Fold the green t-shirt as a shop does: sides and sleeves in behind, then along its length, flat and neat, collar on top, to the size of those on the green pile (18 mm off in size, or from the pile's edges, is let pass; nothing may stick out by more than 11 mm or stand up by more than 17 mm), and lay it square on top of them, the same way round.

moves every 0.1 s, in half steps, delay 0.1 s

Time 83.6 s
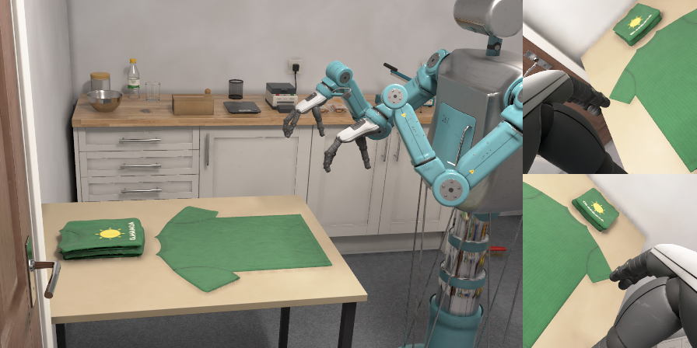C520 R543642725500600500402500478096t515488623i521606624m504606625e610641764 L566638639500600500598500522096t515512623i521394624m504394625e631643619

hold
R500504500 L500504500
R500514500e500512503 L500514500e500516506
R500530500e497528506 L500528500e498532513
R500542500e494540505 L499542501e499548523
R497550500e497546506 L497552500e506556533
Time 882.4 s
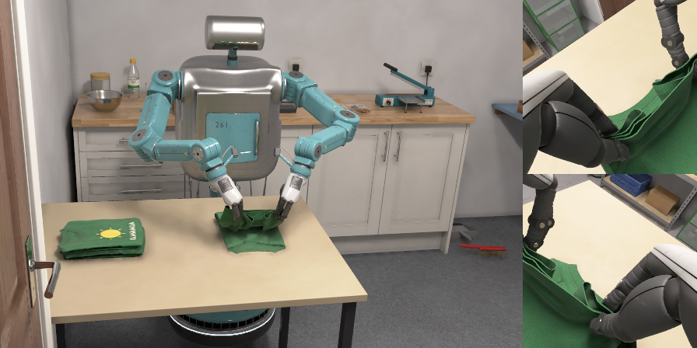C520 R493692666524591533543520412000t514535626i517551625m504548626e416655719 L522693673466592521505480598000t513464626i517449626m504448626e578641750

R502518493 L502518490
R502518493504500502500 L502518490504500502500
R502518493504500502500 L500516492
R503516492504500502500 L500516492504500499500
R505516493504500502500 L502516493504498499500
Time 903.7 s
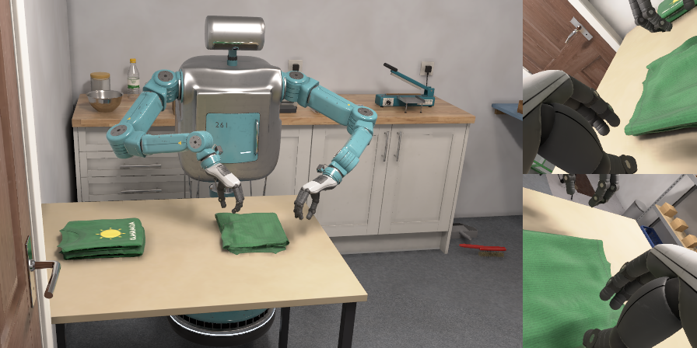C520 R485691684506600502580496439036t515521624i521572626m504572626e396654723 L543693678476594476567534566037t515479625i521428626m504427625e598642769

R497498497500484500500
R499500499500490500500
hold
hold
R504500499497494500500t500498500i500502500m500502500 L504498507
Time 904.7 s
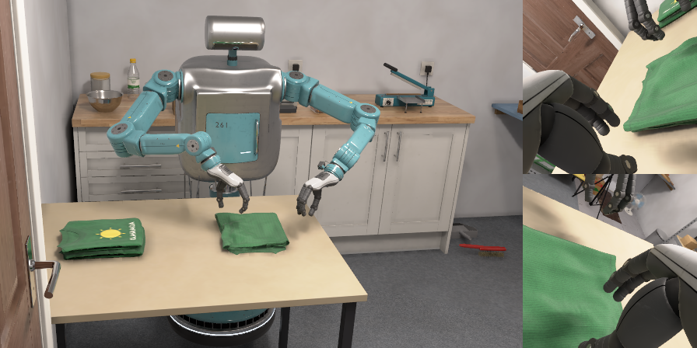C520 R488691683506600499591494459073t515504625i521591626m504591626e397653722 L546692684477594476565533568037t515479625i521428626m504427625e602639775

R515502502494476500500t500484498i500512499m500516499 L514490533500492500500
R515502502493474498500i500507499 L516490535500492500500
R517502503493474498500i500504499m500505500 L516490537503492500500
R518502502493472498500 L517488539503492500500
R518502502493470498500 L517488539501492499500e520474539
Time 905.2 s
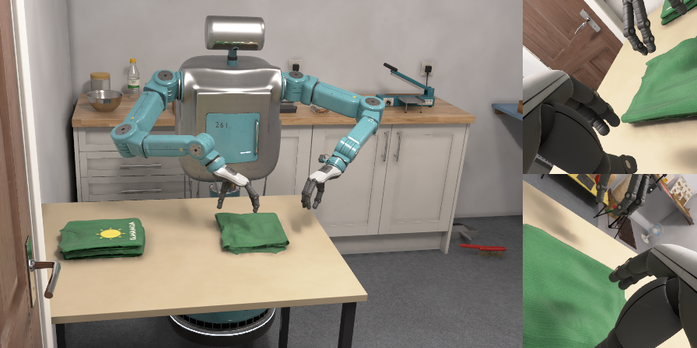C520 R492691684507600494598492482096t515488623i522605624m504606625e401652720 L550689693479595475560533573037t515479625i521428626m504427625e607634784

R518504502492468500500 L518490540501492499500e518476540
R517504503492468500500 L518488540501492499500
R515504502492468500500 L518488540501492499500
R515506502490466498500 L517488539501492499500
R515506502490466498500 L517490539503492500500
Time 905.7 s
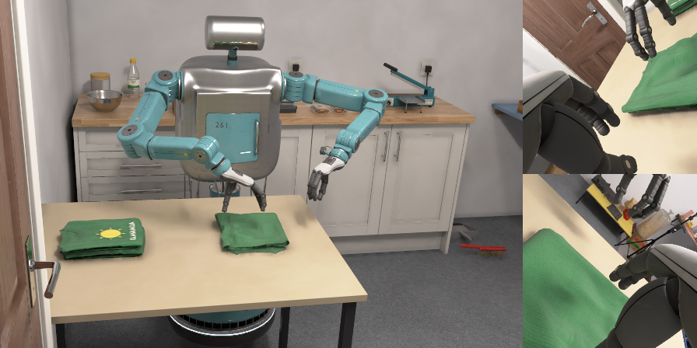C520 R497692684511599489599491512096t515488623i522605624m504606625e407652719 L555686703482595474555531578037t515479625i521428626m504427625e611630794

R514508503492466500500 L516490537503492500500
R513508502490464501500 L517490536501492499500
R511508500490464501500 L514490533500492500500
R511508500490464498500 L513492532500494500500
R510508502490464498500 L513492529501494499500
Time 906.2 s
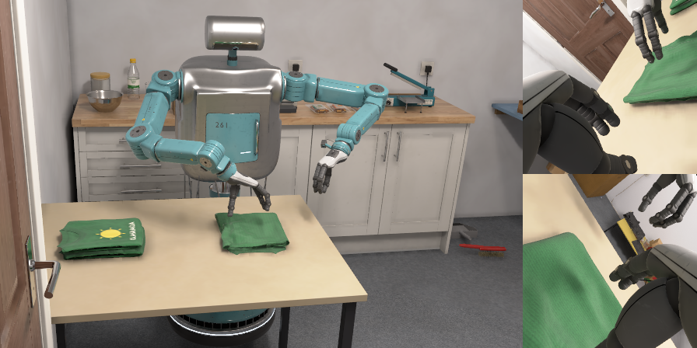C520 R500694684515598485590493543096t515488623i522605624m504606625e414653718 L559684713484595474549531582037t515479625i521428626m504427625e613628805

R507510502490464498500 L512492527501494499500
R506510500489466500500 L510494523
R504510502490466501500 L508496520501496501500
R504510502492466500500e527488494
R503510500492468500500
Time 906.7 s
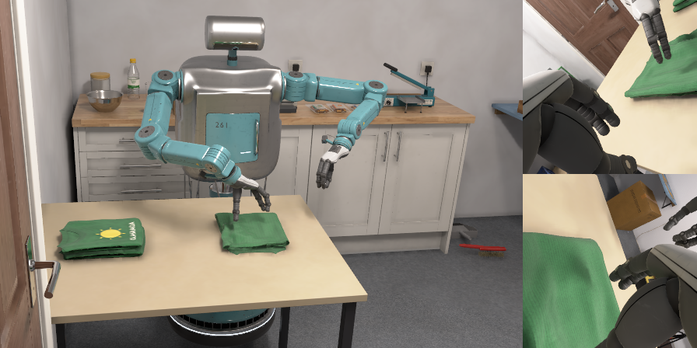C520 R502697685521596482572497570096t515488623i522605624m504606625e421651717 L562682718485595474546530584037t515479625i521428626m504427625e614626812

R499512499494478500500 L500500500
R499514499497488500500
R499518501
R500518500
R500520500
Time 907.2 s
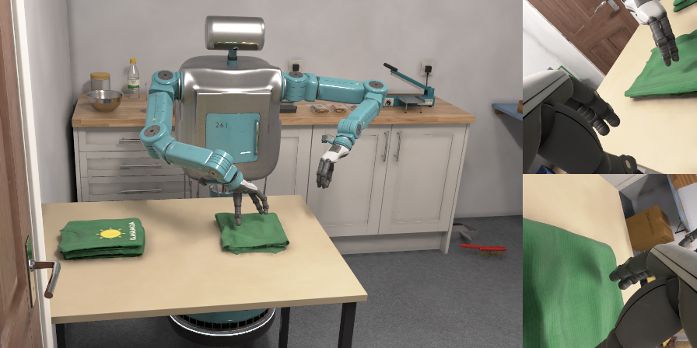C520 R502701685524596482564499577096t515488623i522605624m504606625e424652717 L562682718485595474546530584037t515479625i521428626m504427625e614626812

R500522500
R500522500
R500522500
R500520500
R500520500
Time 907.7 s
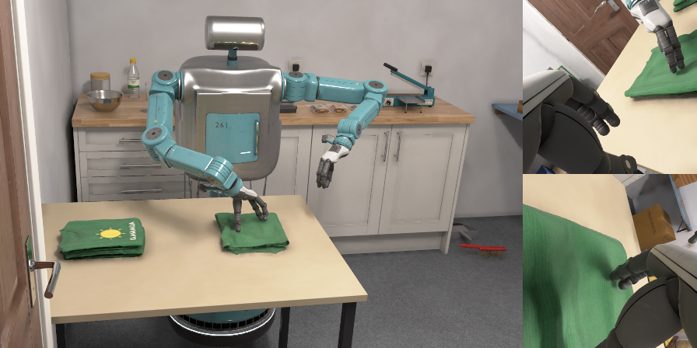C520 R502706685524596482564499577096t515488623i522605624m504606625e425654718 L562682718485596474546530584037t515479625i521428626m504427625e614626812

R500516500
R500514500
R500510500
hold
hold
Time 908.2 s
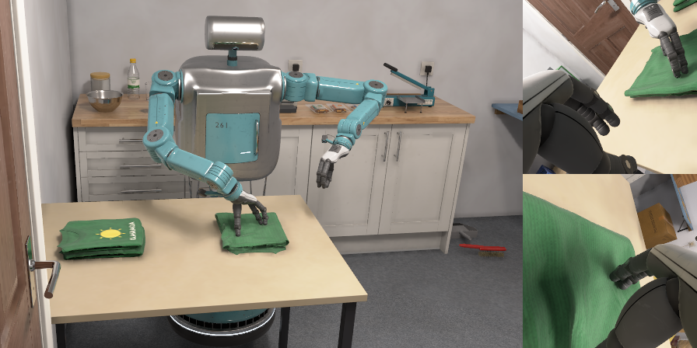C520 R502709685524596482564499577096t515488623i521606624m504606625e426655719 L562682718485595474546530584037t515479625i521428626m504427625e614626812

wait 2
Rt501501500
hold
Ri499501500
R500500500500504500500
R501500501501514501500
R500500503501520501500i500499500
R500502503501522501500
R500500503501522501500t501501500
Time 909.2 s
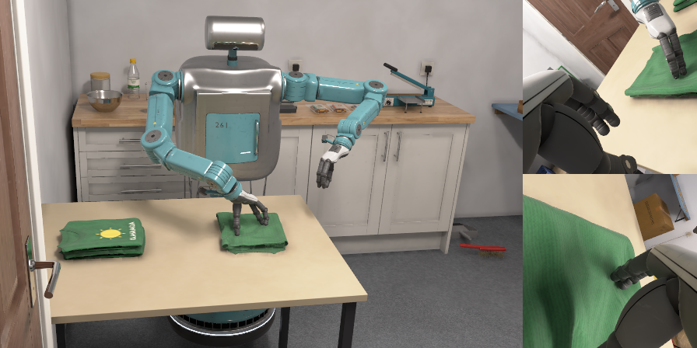C520 R502709685521596480571499570096t515488623i521606624m504607625e423656719 L562682718485595474546530584037t515479625i521428626m504427625e614626812

R501500504501522501500t501502500
R501500504501524501500i501499500
R500502503501524501500t501503500i501498500
R501500501501524501500t501503501i500497501e482498501
R501500501503526500500i500496501
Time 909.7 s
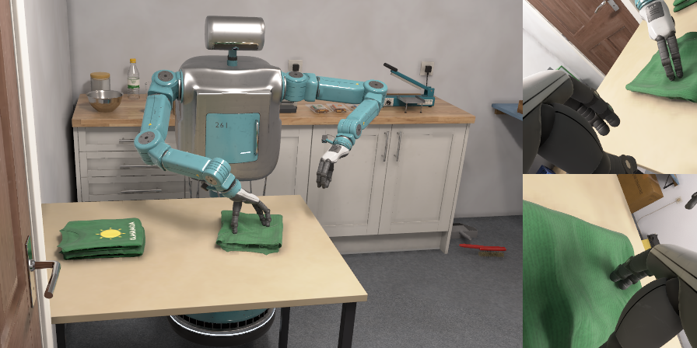C520 R502709686515596478584499554096t515491623i522605624m504607625e417657720 L562682718485595474546530584037t515479625i521428626m504427625e614626812

R501500501503526500500i500494502
R500502503503526500500t501501500i500494502
R500502503501526501500t501501500i499494502
R501502504503526503500i499495501
R500502503504526502500i499496501
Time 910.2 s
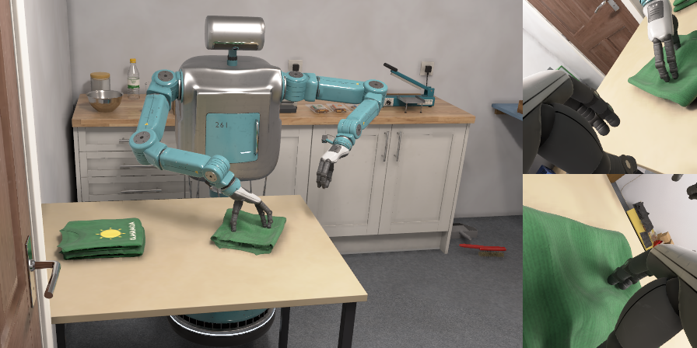C520 R502709686509597477594499533096t516492623i521598626m504606625e414658721 L562682718485595474546530584037t515479625i521428626m504427625e614626812

R500502503503528500500
R500502503503528500500
R500500503503528500500
R501500501503528500500i500499500 L501500499
R501502501501530501500
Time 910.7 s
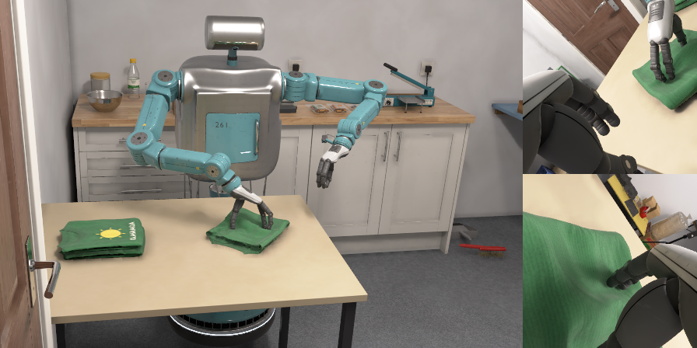C520 R502709687503598479600499509094t516492623i520596627m504606625e411659722 L562682718485595474546530584037t515479625i521428626m504427625e614626812

R500502503503530500500i500501500
R500502503503530500500
R499502501503530500500i500501500
R501500501503530500500i500500499e503506503
R500502503503530500500i500501499
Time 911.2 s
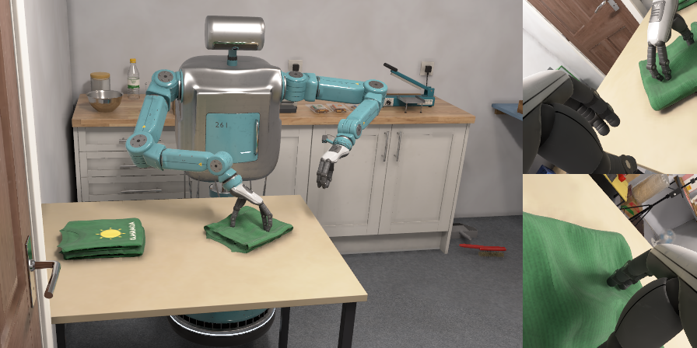C520 R502709688498598481598499482095t516492623i521598626m504606625e411662723 L562682718485595474546530584037t515479625i521428626m504427625e614626812

R500502503503532500500t501500500
R500502503504532499500
R501500501504532499500i500499500
R500502503504530499500i500498501
R500502503503530500500i500497501
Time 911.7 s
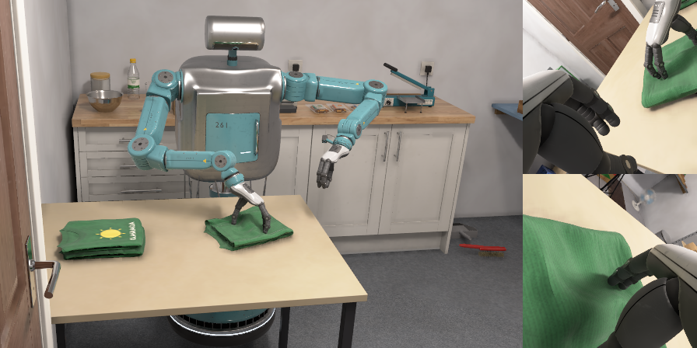C520 R502709689494599486590499456095t516492623i521598626m504607625e413665725 L562682718485595474546530584037t515479625i521428626m504427625e614626812

R499500501501532499500
R500502503501532499500
R500502503501532499500
R499502501504532499500
R499502501503524500500i500498500
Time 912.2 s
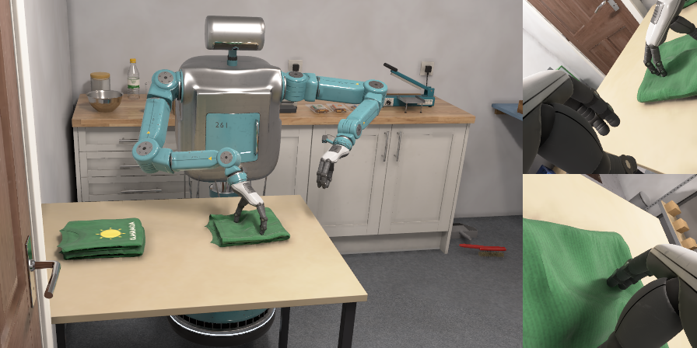C520 R501709690492599490574499432095t516492623i521597626m504607625e417669728 L562682718485595474546530584037t515479625i521428626m504427625e614626812

hold
R500502500500502500500
Ri500498501
Ri500497501
Ri500498501
hold
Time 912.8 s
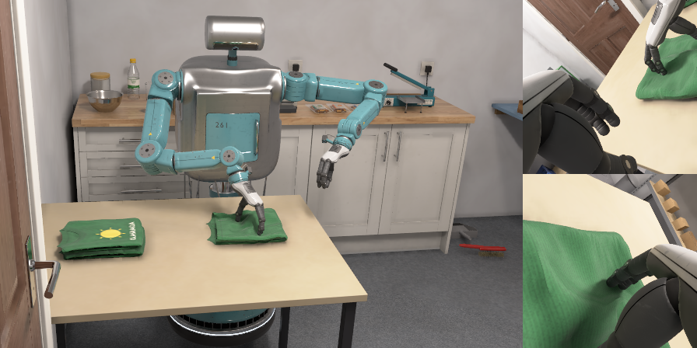C520 R501709690491599491568500427094t516492623i521596627m504606625e418669728 L562682718485595474546530584037t515479625i521428626m504427625e614626812

hold
Ri500499500
hold
Ri500501500m499500501
Ri500501500
hold
Ri500501499m500499500
Ri500502499
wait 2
Rm500500499
hold
Ri500499500
hold
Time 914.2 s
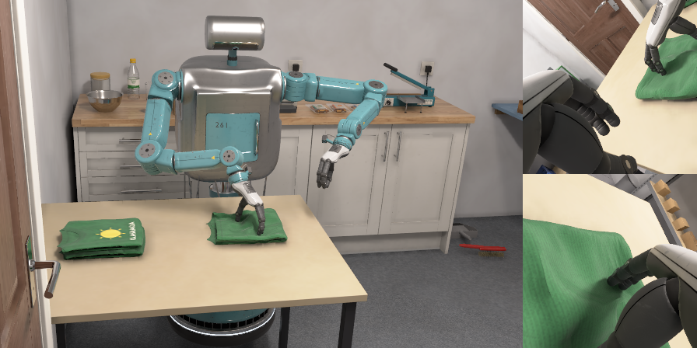C520 R501709690491599491568500427095t516492623i520597626m504606625e418669728 L562682718485595474546530584037t515479625i521428626m504427625e614626812

hold
Ri499499500m501500500
Ri499498501
Ri500497501
hold
hold
Rt500500499
Rm500500501
hold
Rt501500500i500499500
Rt502500500m499500500
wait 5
Ri500498501
hold
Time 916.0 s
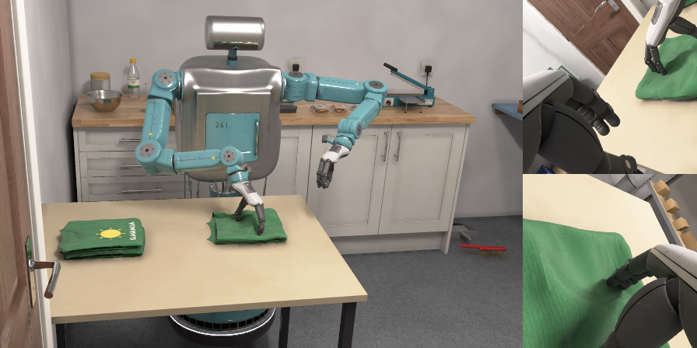C520 R501709690491599491568500427095t517491622i521597626m504606626e418669728 L562682718485595474546530584037t515479625i521428626m504427625e614626812

hold
Rm501500500
Ri500499500
hold
Rt502501500i500501499
Rm500500499
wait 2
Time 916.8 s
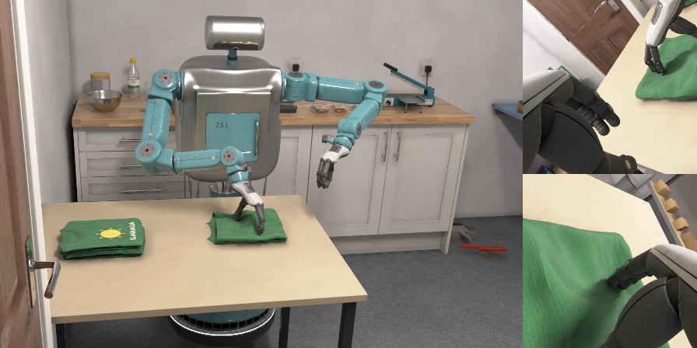C520 R501709690491599491568500427095t517492622i520597626m504607625e418669728 L562682718485595474546530584037t515479625i521428626m504427625e614626812

Ri499499500
Rt500500501i499498501
Ri500497501m499500501
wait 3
R500502500500510500500
R499500501501518499500i500499500
R500500503501522499500
R499502501501524499500
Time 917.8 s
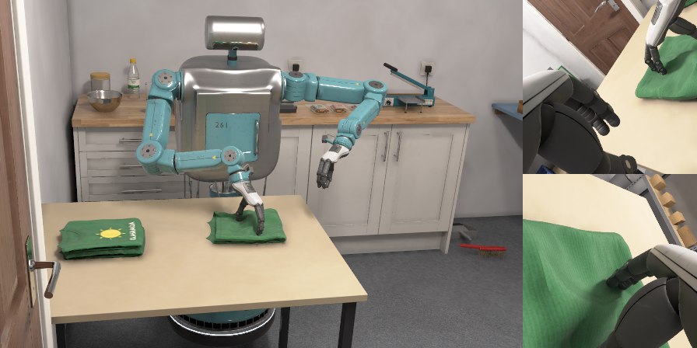C520 R501709690491599492562500422095t517492623i521596626m504606626e419670729 L562682718485595474546530584037t515479625i521428626m504427625e614626812

R499502501501526499500
R499502501501526499500m501500500e514504503
R499502501500526497500
R499502501500526497500i500498501
R500500503501528499500
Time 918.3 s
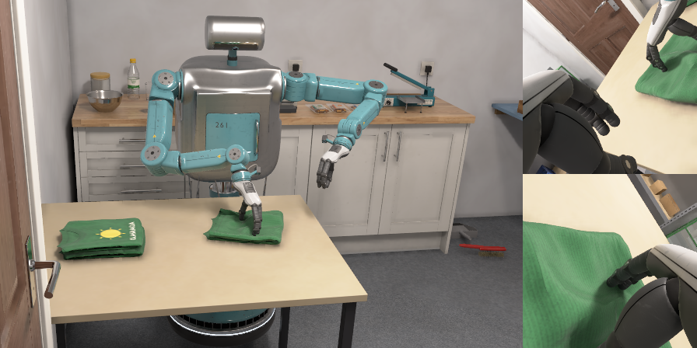C520 R501709690492600495543499410095t517492623i521596626m505606626e423672730 L562682718485596474546530584037t515479625i521428626m504427625e614626812

R500502503501530499500
R497502503501530499500i499499500
R497502503501530499500
R497502503500530497500i499501499m499500499
R497502503500530497500
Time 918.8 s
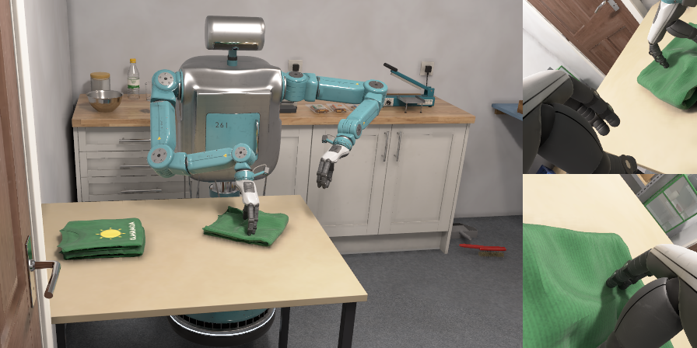C520 R500709691493600498518499402094t517492623i520595627m505606625e429674733 L562682718485595474546530584037t515479625i521428626m504427625e614626812

R498502504500530497500i500501500
R500500503500532497500
R500500503500532497500
R497502503500532497500m500499501e522498507
R497502503500530497500
